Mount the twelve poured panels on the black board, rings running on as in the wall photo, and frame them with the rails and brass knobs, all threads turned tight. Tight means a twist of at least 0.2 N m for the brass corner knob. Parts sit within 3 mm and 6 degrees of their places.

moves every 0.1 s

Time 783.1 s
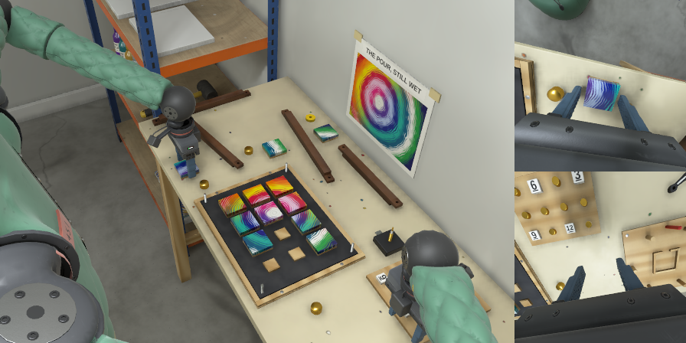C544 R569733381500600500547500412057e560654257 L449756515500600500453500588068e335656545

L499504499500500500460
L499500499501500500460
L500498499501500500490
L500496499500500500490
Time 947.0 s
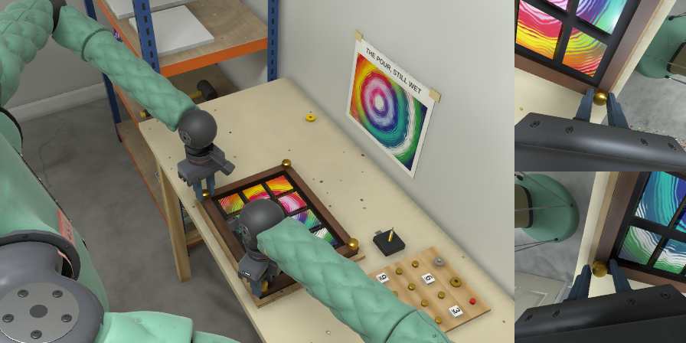C544 R501749415500600500544499590035e569670312 L465749482500600499417500445024e366655551

R500499498500444501500 L498499501501556500500e508492502
R500499498500442500500 L499499501501557500500
R500498499500443500500e507471515 L499499501501557500500
R500498500500443500500 L499499501501557500500
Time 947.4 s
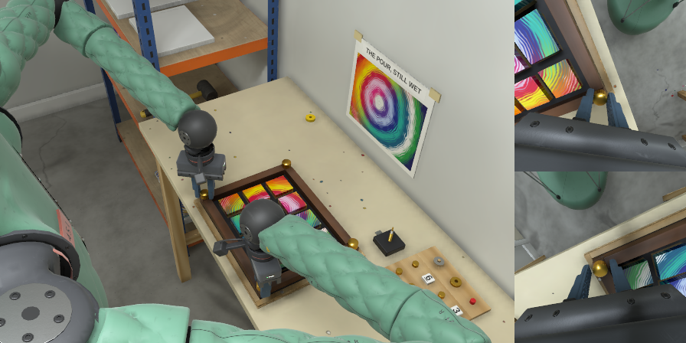C544 R501750415499600500462500593035e572659317 L465749482500600499403500526024e368652551

R500498499500444500500 L499499501501556500500e510491502
R499499498500443500500 L500499501501557500500
R500499499500442500500 L500499501501558500500
R500499499500444500500 L500499501501556499500e509491501
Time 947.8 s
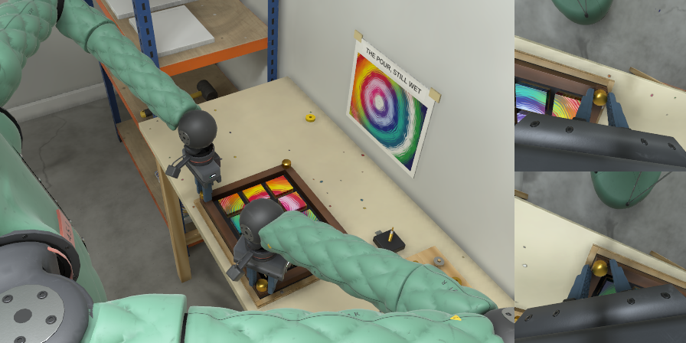C544 R501750415500600500406500534035e573648323 L464749482499600500455500589024e370648552

R500498499500443500500 L500499500500558499500
R499498499500455500500e501476516 L500499500500545500500
R499499498500479500500 L500499500500521500500
R500499498
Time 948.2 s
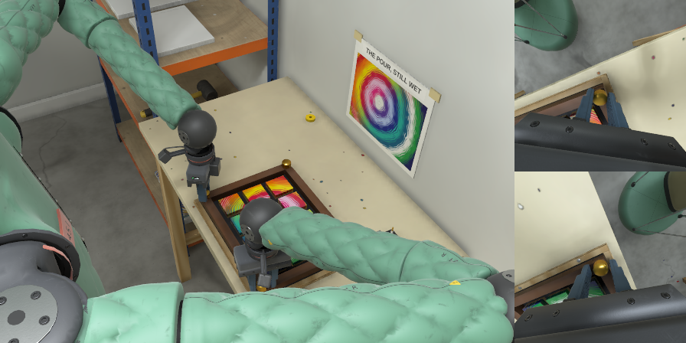C544 R501749415500600500404500473035e574639329 L464749483500600500515500599024e372645553

hold
hold
R499499499500500500465 L501498499501499500511
hold
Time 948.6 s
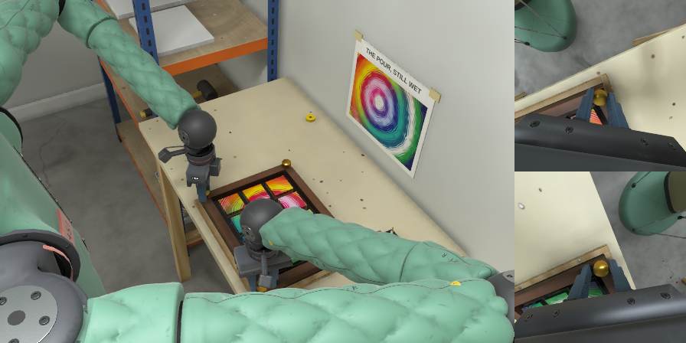C544 R501750415500600500404500473034e574639328 L464749483500600500515500599024e372645553

hold
hold
R500499499500513499500 L499499499500487499500
R500499499500535499500 L499499499500465499500
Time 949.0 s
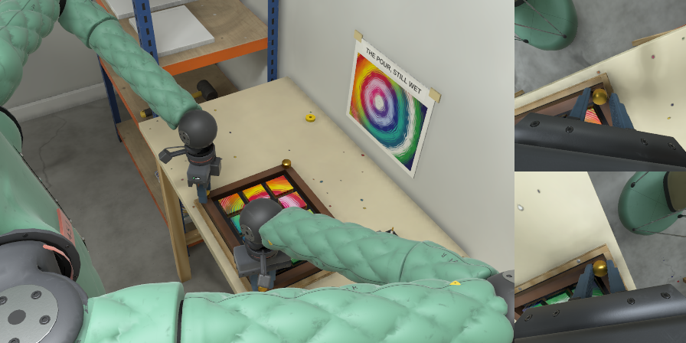C544 R501750415500600500402500479024e574640328 L465749483500600500508500600035e372645553

R500499499500551500500 L499499499500449500500e499508499
R500499499500556500500 L500498498500444500500
R500499499500557500500 L500498499500442500500
R500499499501557500500 L499499499500443500500e499508499
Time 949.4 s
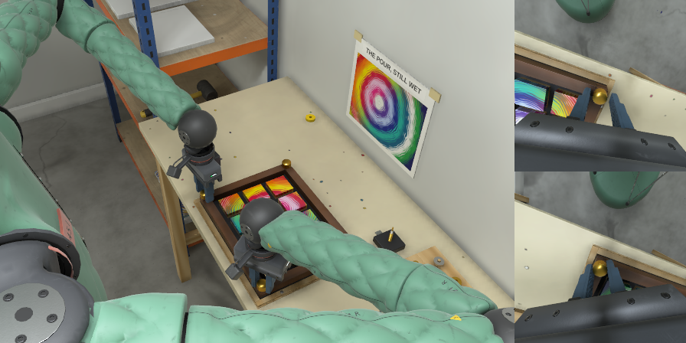C544 R501750415500600499417500555024e573651321 L465749483500600500434500575035e369649552

R500499499501557500500 L499499499500443500500
R500499499500557500500e495525489 L500499498500443500500
R499499500500556500500 L500499499500443500500
R499499500500556500500 L499499499500443500500
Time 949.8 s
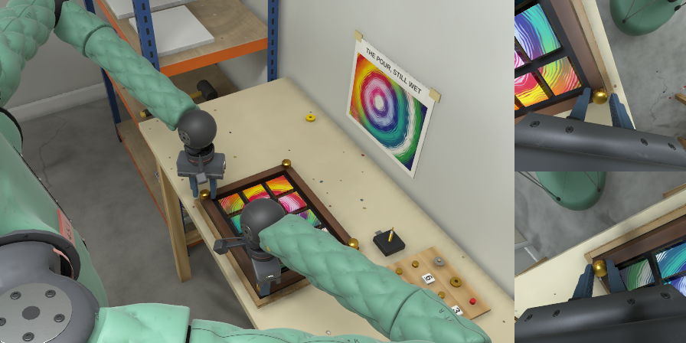C544 R501750415500600500486500599024e571662316 L465749483500600500400500500035e367653551

R499499500501557500500 L499499499500443501500e500510498
R499499500501557500500 L500499499500444500500
R500499500500557500500e492524491 L500499499500443500500e501508499
R500499500500556500500 L499499498500443500500
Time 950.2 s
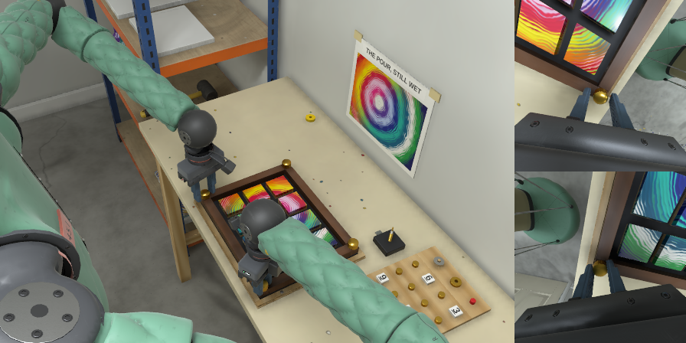C544 R501750414499600500565500576024e568673310 L465749483500600499434500425035e365656551

R500499500501556500500 L500498499500444500500
R500499500501557499500 L500499499500443500500e500509498
R500499500500557499500 L500499499500442500500
R500499500500556500500e488525494 L500499498500443500500
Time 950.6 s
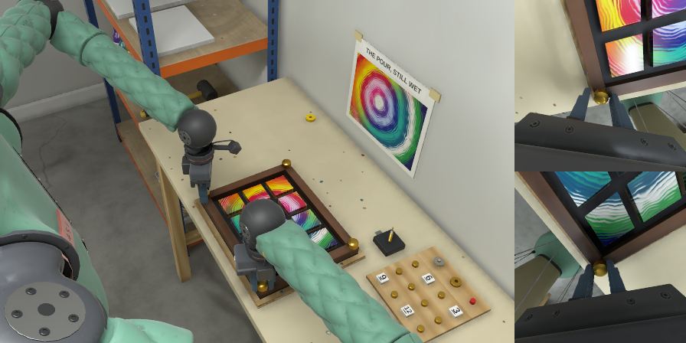C544 R501750414500600500600500503024e563684306 L465749483500600499512499401035e363660550

R500499500501558500500 L500499499500442500500
R500499500501558499500 L500499499500443500500e500508498
R500499499500557499500 L499499499500443500500
R499499499500556500500e485526496 L500498499500443500500
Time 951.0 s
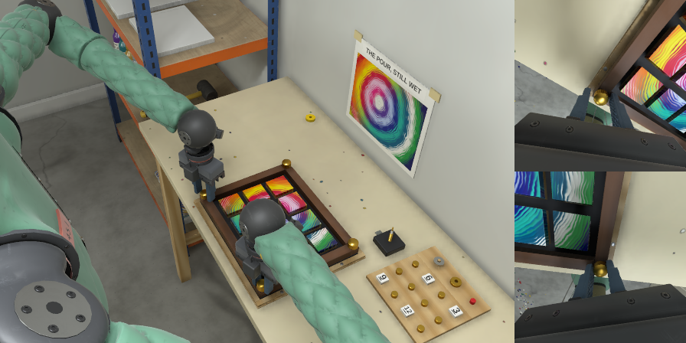C544 R501749415500600500569500427023e557696302 L465749483501600500583499444035e362663549

R499500499500558500500 L499498498500442500500
R498500499500557500500 L500498498500443500500e502509497
R498500499500558500500 L499499498500443500500
R499500499500548500500 L500499499500453500500
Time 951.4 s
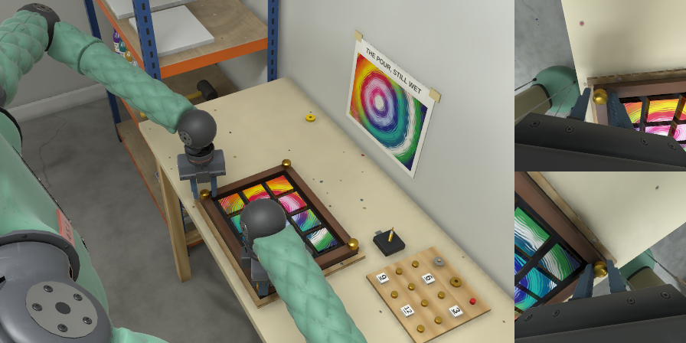C544 R501749414500600500490500401023e550708299 L465749483500600500596500526035e360667548

R499500500500528499500 L500499499500474500500
R499500500500511499500
R499500500500504500500
hold
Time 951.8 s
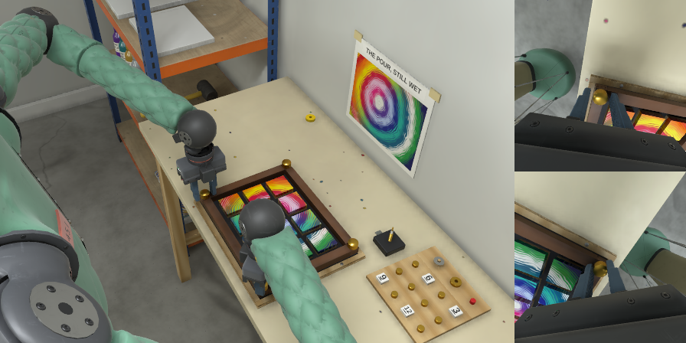C544 R501749414501600500464500407024e546712299 L465749483500600500588500548035e359668547

hold
R499500500500500500511 L499498499500500500465
hold
hold
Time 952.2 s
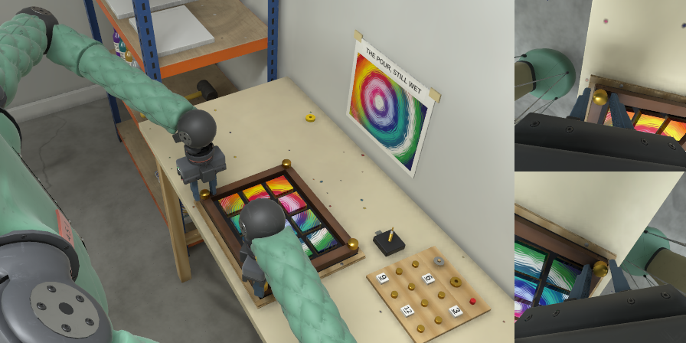C544 R501750415501600499464500407035e546712299 L465749483500600500588500548035e359668547

hold
hold
hold
R499498499501492500500e506493502 L500499499501509500500
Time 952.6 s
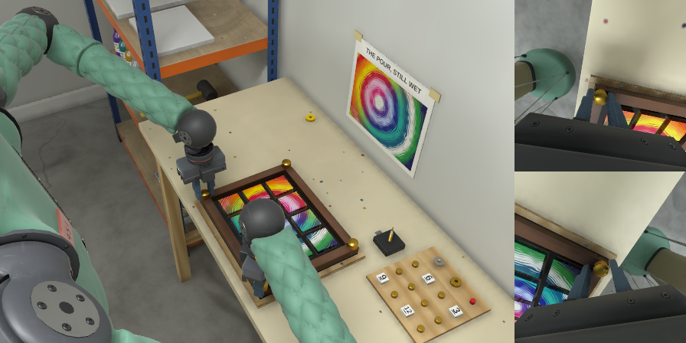C544 R501750415500600500465500406035e546712299 L465749483500600500589500546024e359668547

R499498499500474500500 L500499499501531500500e507496502
R500499499500458500500 L500499499500549500500
R501499499500451500500 L499499499500556500500
R500499498500451500500 L499499498500556500500e507492503
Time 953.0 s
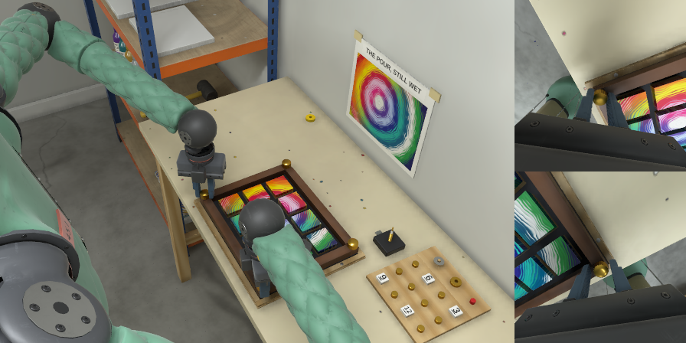C544 R501750415501600500526500403035e553704301 L465749483500600500597500477024e361666548

R499498499500451500500 L499499498500556500500
R499498499500451501500 L499499498500557500500
R499499499500450501500e515475508 L499499499500558500500e507492503
R500499499500451500500 L498499499500558500500
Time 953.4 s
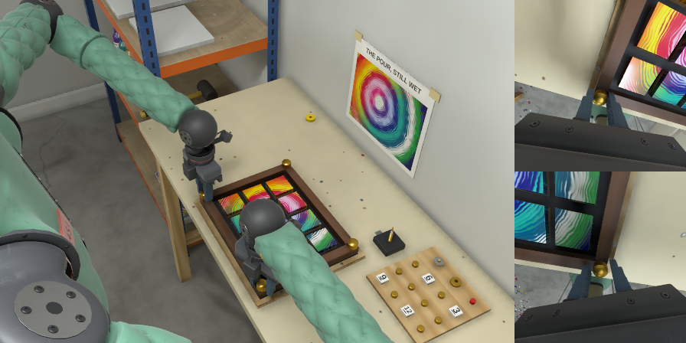C544 R501750415500600500584500446035e559693303 L465749483500600500547500412024e363662549

R500498499500451500500 L498499499500557500500
R499498499500451500500 L498499499500556500500e507493502
R499498499500452500500 L498499499500556500500
R499499499500452501500 L499499500501556500500
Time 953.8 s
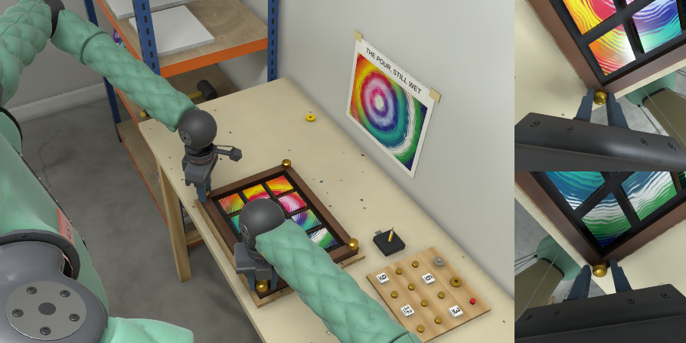C544 R501750415501600500599499516035e564683307 L465749483500600499465499406023e364658550

R500499499500466501500 L499499500501556500500e510493502
L500498499500557500500
R500499498500497500500 L500498499500557500500
R499499498 L499499499500556500500e508492502
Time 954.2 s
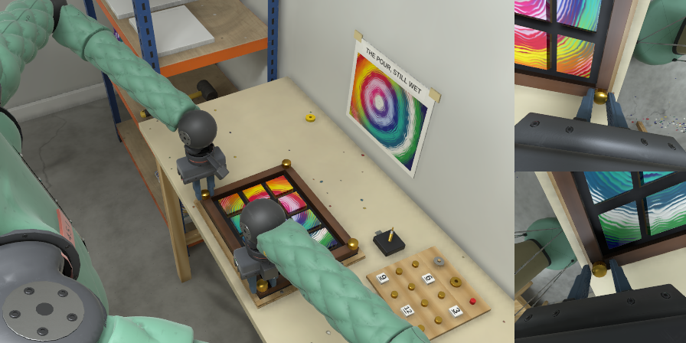C544 R501750415500600500593500538035e565680308 L465749483500600500406500465023e366655551

L499499499500557500500
L499498499500556500500
L499498499500557500500e508492502
L499498499500556500500
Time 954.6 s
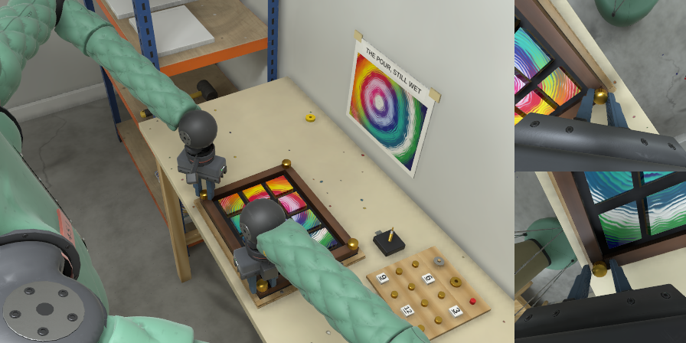C544 R501750415500600500593500537035e565680308 L465749483500600500412500547023e368651552

L499498499500557500500
L499498499500557500500e510490502
Re501497502 L499499499500557500500
L499499499500557500500
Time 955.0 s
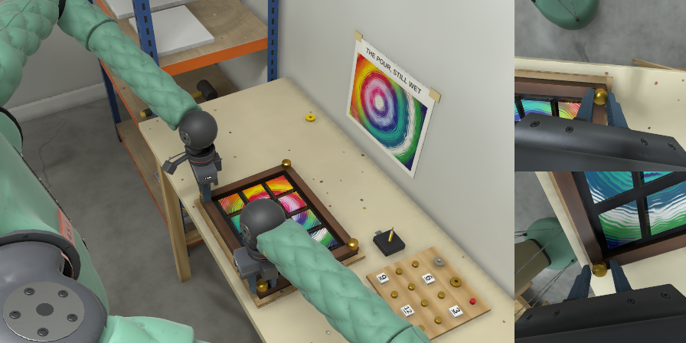C544 R501750415500600500593500537035e566679308 L465749483500600500477500597023e371647552

L499499499500552500500
L499498500500532500500
hold
hold
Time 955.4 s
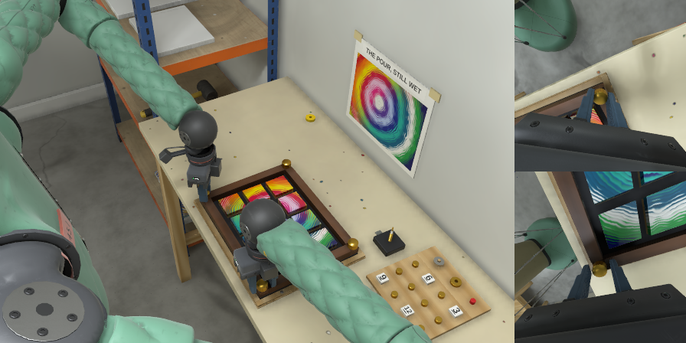C544 R501750415500600500593500537035e566679308 L465749483500600500516500599023e372645553

R500499499501500500465 L498498500500500500512
hold
L499498500500499500500
L500498499
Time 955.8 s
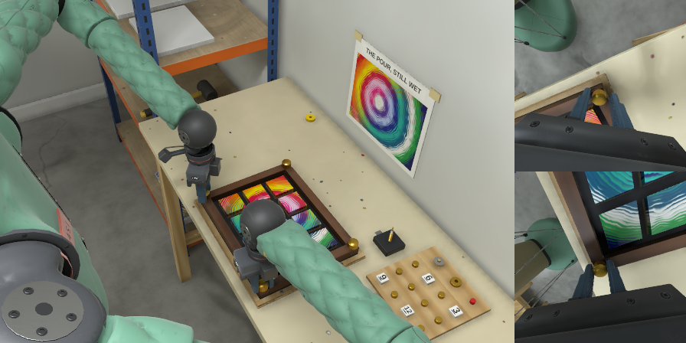C544 R501750415500600500593500537024e566679308 L465749483500600500515500599035e372645553

R500498500500501500500
R500498500500515500500 L500499498500485500500
R500498500500536499500 L500499499500462500500
R500499499500551499500 L499499499501448500500e501508499
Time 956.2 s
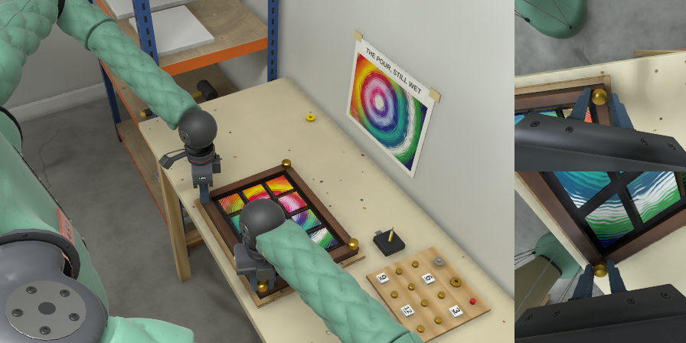C544 R501750415500600500600500504024e564683307 L465749483500600500479500598035e371647552

R500499499500555500500 L499499498501445500500
R500499498500556500500e488524493 L500498498500443500500
R499499499500555500500 L500498499500443500500
R499499499500555499500 L500499499500444500500
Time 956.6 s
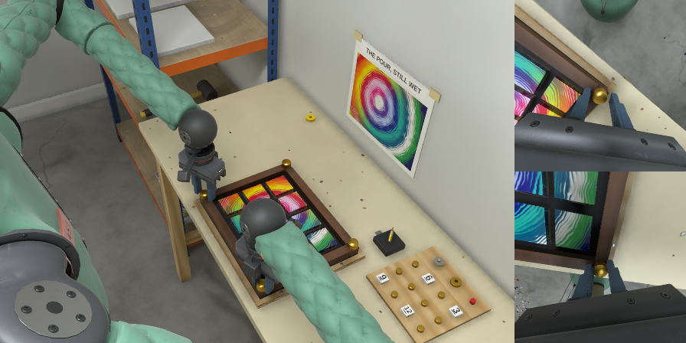C544 R501749415500600500571500430025e559693303 L465749483500600500413500550035e369650552

R499499499500556499500 L499500499500442500500e499508499
R499499499500556500500 L499499499500442500500
R499500499500556500500e482527495 L500498499501442500500
R499500499500550499500 L499499498500444500500
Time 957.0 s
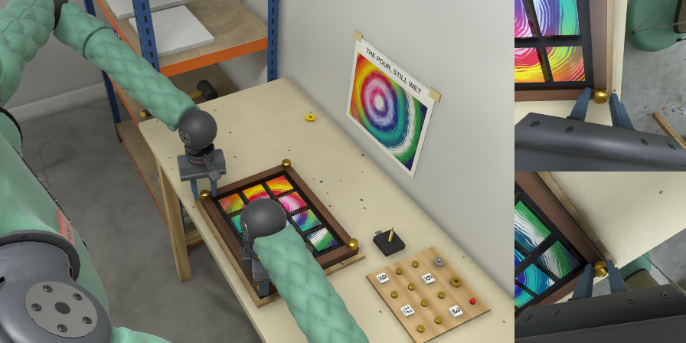C544 R501749414500600500497500400025e552705300 L465749483500600500406500466035e367653551

R499500499500533499500 L500499499500443500500
R499500500500514500500 L499499499500444500500
R499500500500504500500 L500499499500443500500e500507499
R499500500500501500500 L500499499500443500500
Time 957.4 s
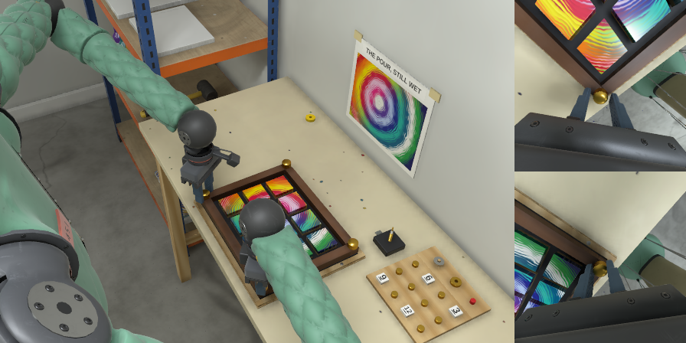C544 R501749414501600499475500403023e548709299 L465749483500600500463500407035e365657550

L501498499500443500500
R499500500501500500500 L499498498500443500500
L499499498500442500500e500509498
L499499499500443500500
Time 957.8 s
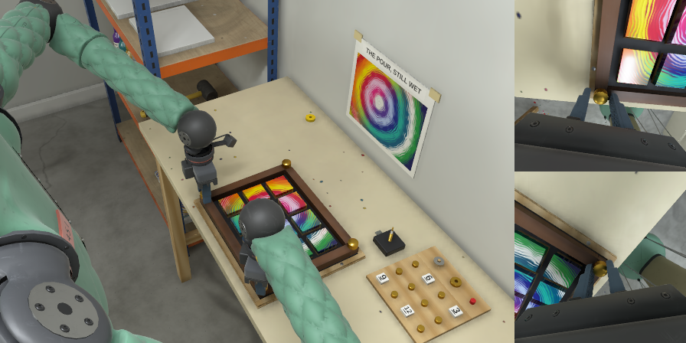C544 R501749414501600500475500403023e548710299 L465749483500600500546500411035e363661549

L500498499500444500500
L500499499500443500500e500508498
L500499499500442500500
L500499499500442500500
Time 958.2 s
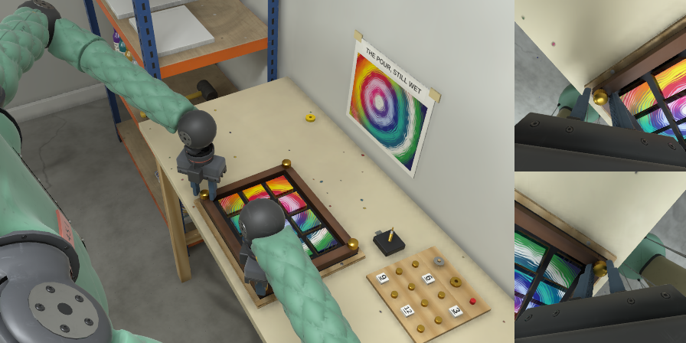C544 R501749414501600500475500403023e548710299 L465749483500600500597500476035e361664548

L500498499500443500500e500509497
L500498499500444500500
L499499499500454500500
L499499498500476500500
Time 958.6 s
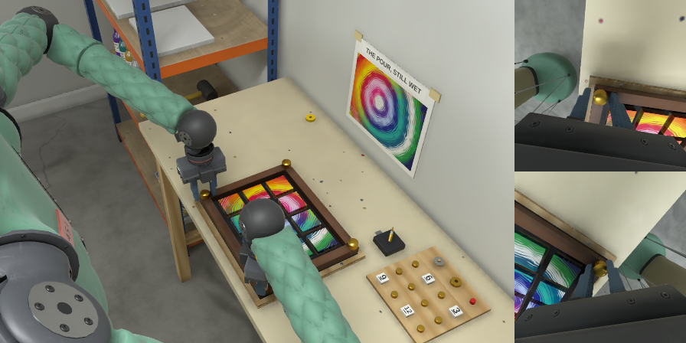C544 R501749414501600500475500403023e548710299 L465749483500600500589500546035e359668547

hold
hold
L500499499
hold
hold
L500499499
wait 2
L499499499501500500465
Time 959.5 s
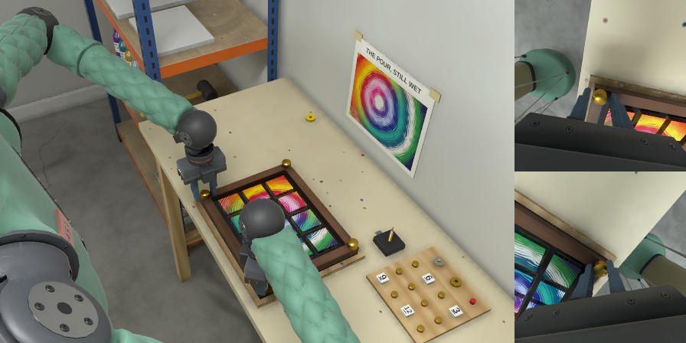C544 R501749414501600500474500403023e548710299 L465749483500600500588500547035e359668547

hold
L500498499500500500500
L500498499
hold
